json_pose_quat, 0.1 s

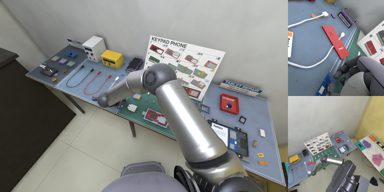R 497 99 835, -2 6 -100, 83 -56 -5, 5, tips 15 27 91, 15 52 92, 5 37 62, -8 34 56. Base. Camera 123 -8 1442, 57 -6 -82, -11 -99 0
{"arm": {"position": [0.497, 0.099, 0.835], "rotation": [0.031, -0.882, -0.471, -0.003], "gripper": 0.005, "thumb": [0.015, 0.027, 0.091], "index": [0.015, 0.052, 0.092], "middle": [0.005, 0.037, 0.062], "ring": [-0.008, 0.034, 0.056]}, "base": [0.000, 0.000, 0.000]}

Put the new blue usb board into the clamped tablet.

{"arm": {"position": [0.495, 0.099, 0.825], "thumb": [0.015, 0.027, 0.090]}}
